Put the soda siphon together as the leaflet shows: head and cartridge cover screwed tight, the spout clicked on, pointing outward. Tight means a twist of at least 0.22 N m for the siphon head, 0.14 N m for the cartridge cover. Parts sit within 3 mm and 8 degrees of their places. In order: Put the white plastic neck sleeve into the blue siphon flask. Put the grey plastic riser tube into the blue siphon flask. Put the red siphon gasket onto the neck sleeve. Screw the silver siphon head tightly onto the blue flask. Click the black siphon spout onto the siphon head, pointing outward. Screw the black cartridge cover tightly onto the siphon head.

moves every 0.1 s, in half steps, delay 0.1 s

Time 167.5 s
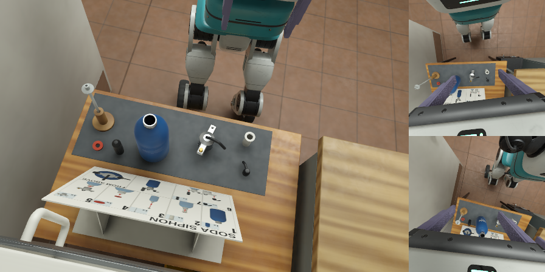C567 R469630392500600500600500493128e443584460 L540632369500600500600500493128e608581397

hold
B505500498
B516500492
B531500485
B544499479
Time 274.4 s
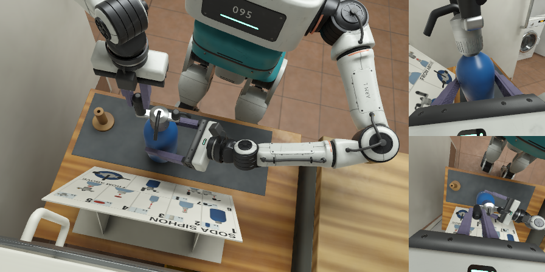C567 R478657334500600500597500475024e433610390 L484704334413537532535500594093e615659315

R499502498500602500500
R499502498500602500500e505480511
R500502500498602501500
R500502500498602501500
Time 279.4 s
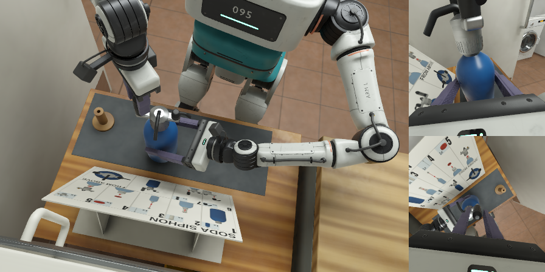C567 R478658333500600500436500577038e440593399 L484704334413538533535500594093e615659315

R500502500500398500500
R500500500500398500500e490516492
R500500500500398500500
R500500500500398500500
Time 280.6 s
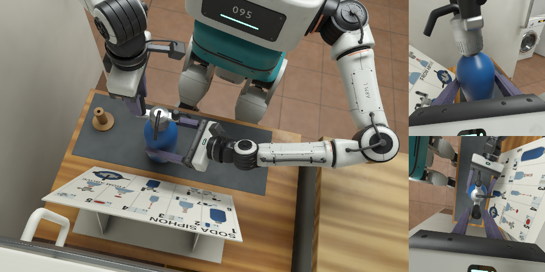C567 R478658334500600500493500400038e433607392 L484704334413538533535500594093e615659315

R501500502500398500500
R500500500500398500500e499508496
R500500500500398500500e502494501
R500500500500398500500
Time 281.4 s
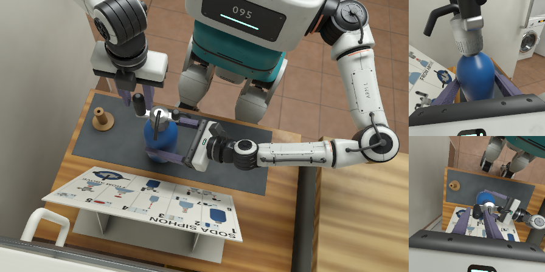C567 R478658334501600500600499494038e432611390 L484704334413537533535500594093e615659315

R500500500498414501500
R500500500500436500500
R498500501500468500500
hold
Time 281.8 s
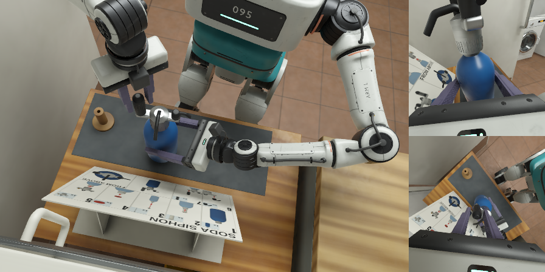C567 R478658334500600500586500551038e432614389 L484704334413538533535500594093e615659315

hold
R500500500500500500462
hold
hold
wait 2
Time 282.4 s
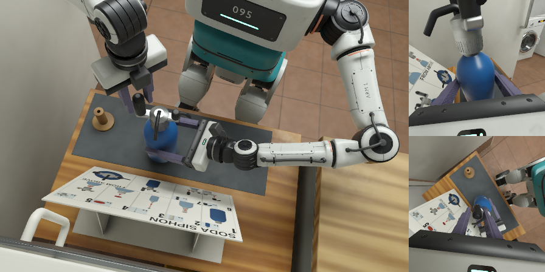C567 R478658334500600500581500559028e432614389 L484704334413537533535500594093e615659315

hold
R500500500500502500500
R500502500500526500500
R500502500500556500500e503486505
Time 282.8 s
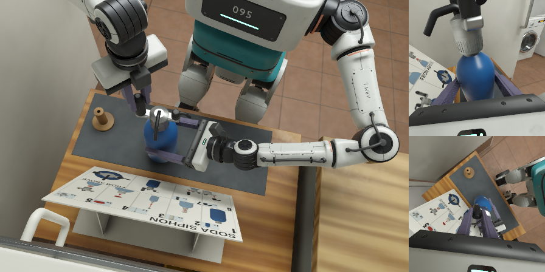C567 R478658334500600500583500556024e432614389 L484704334413537533535500594093e615659315

R500502500500580500500
R500502500500596500500
R500502500500602500500e504482507
R500502500500602500500
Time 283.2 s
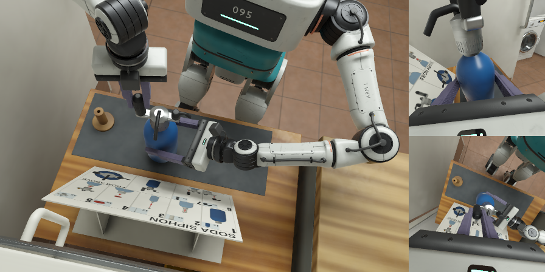C567 R478658334500600500600500495024e432612390 L484704334413537533535500594093e615659315

R500502500500604500500
R500502500500604500500e504480509
R500502500500602500500
R500502500500604500500
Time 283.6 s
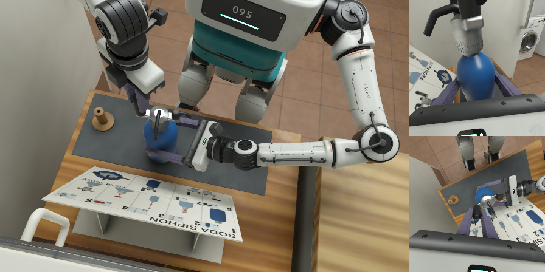C567 R478658334500600500566500425024e433607392 L484704334413537533535500594093e615659315

R500502500500604500500e509478510
R500502500500602500500
R500502500500602500500
R500502500500604500500e509478510
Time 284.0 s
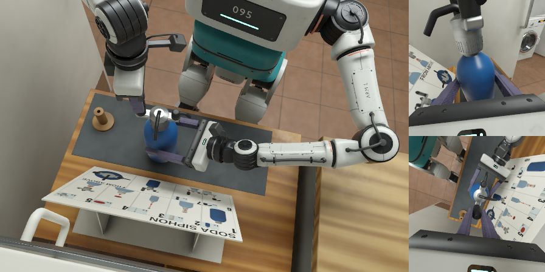C567 R478658334500600500492500400024e435603394 L484704334413537533535500594093e615659315

R500502500500604500500
R501502498500604500500
R499502498500604500500e513476511
R500502500500604500500
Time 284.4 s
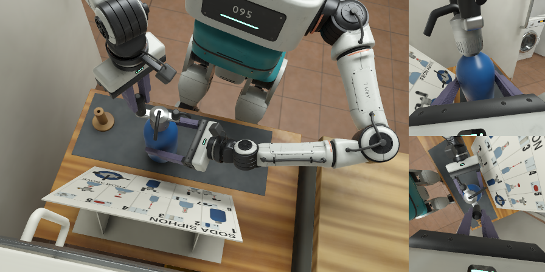C567 R478658334500600500423500437024e437598396 L484704334413537533535500594093e615659315

R500502500500602500500
R499502498500602500500e518476512
R499502498500604500500
R499502498500604500500
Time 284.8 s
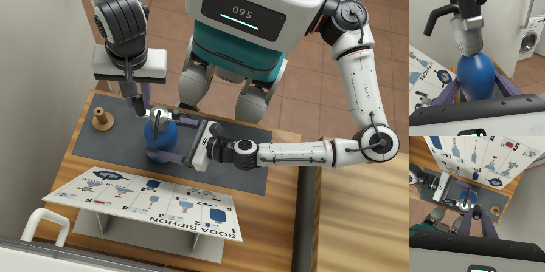C567 R478658334500600500400500501024e440593399 L484704334413538533535500594093e615659315

R499502498500602500500
R500502500500604500500e526472512
R500502500501604502500e519480508
R499502498501602502500e504496501
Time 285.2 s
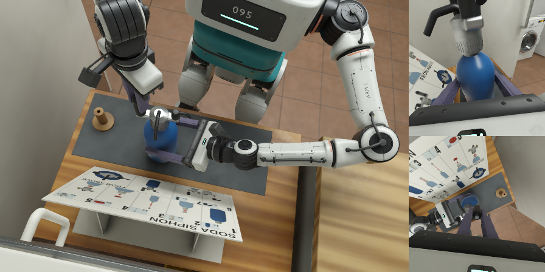C567 R478658334500600500439500579024e445587401 L484704334413538532535500594093e615659315

R499502498500602500500e500500500
R500502500500604500500e500500500
R500502500500604500500e504494501
R499502498500602500500
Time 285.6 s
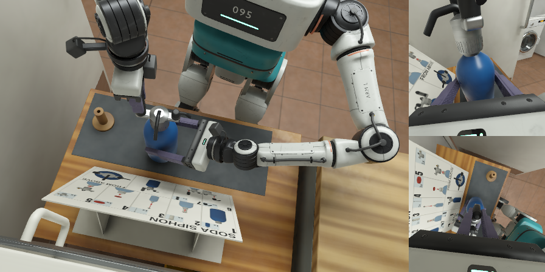C567 R478658334500600500514500599024e446586402 L484704334413538532535500594093e615659315

R500502500500598500500
R500502500500590500500
R500502500500572500500
R500502500500552500500
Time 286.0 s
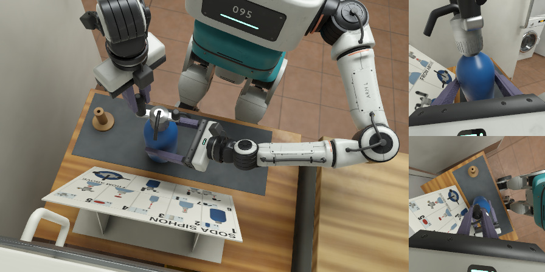C567 R478658334500600500575500566024e450582403 L484704334413538532535500594093e615659315

R500502500500540500500e528484505
R500502500500532500500e546474509
R500502500500520500500
Re516490500
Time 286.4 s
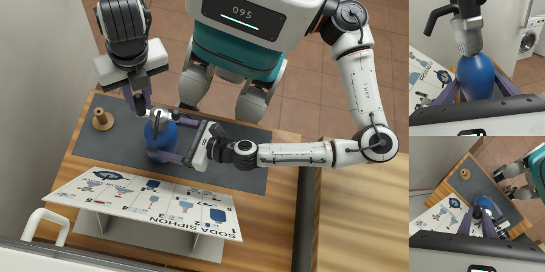C567 R478658334500600500590500544025e456578405 L484704335413538533536500593093e615660315

hold
hold
R499502498500504500522 L500500500500498500535
hold
hold
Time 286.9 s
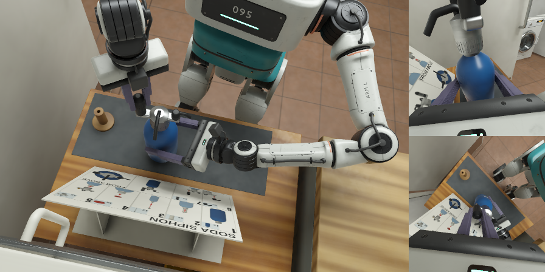C567 R478658334500600500590500543024e458577405 L484704335414538534536500593093e615660315

hold
R500500500
hold
R500498500
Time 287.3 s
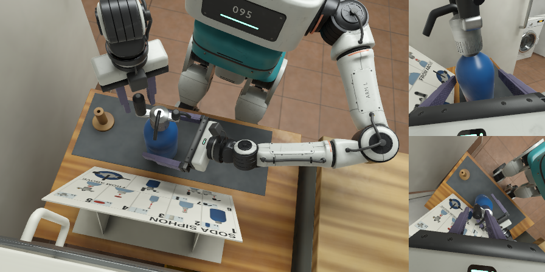C567 R478658334500600500591500541046e458577405 L484704335413538533536500593128e615659315

R500486500 L511494495
R500468500 L528488488
R499442502e500496508 L549478481
R493420506e492500508 L568470474
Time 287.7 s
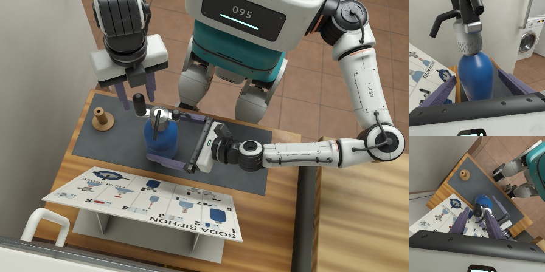C567 R478655334500600500591500541046e459577406 L487703334413538533535500594128e618659315

R470426520e468508521 L579462471
R440448541e445514535 L583458470
R421470554e432522547 L570456473
R416486557e433528551 L553454480
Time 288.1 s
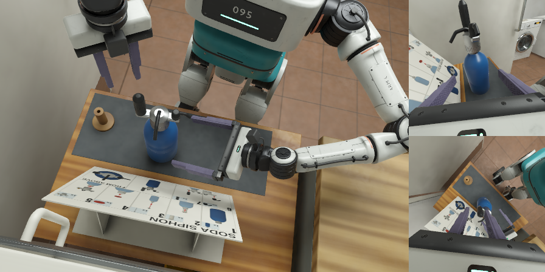C567 R469639340500600499591500541046e452578412 L506693326413538532535500594128e634655321

R425494551e439532545 L536464488
R437496544e454526537 L523476492
R454498531502500501500e471518524 L511488495
R470498520e481514513
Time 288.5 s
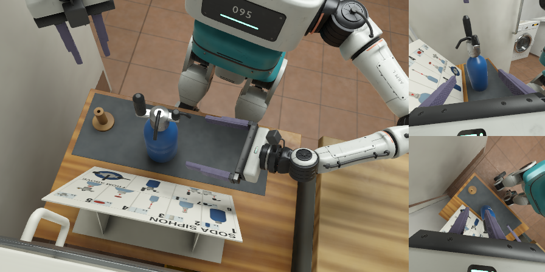C567 R453637351501600499591500541046e438584423 L513686324413538533535500594128e642651324

R486500510e489510505
hold
R500500500
hold
